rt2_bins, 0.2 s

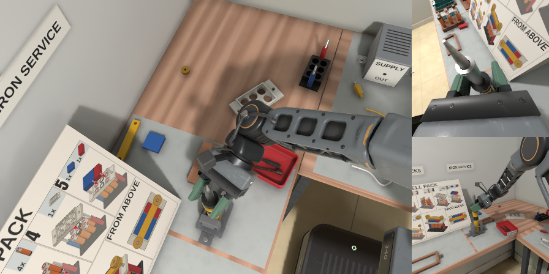R 580 13 176, 31 83 -47, 93 -36 0, 43. Camera 480 141 828, 21 -36 -91, -94 -34 -8

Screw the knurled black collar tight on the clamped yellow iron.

0 124 128 128 128 129 200 139
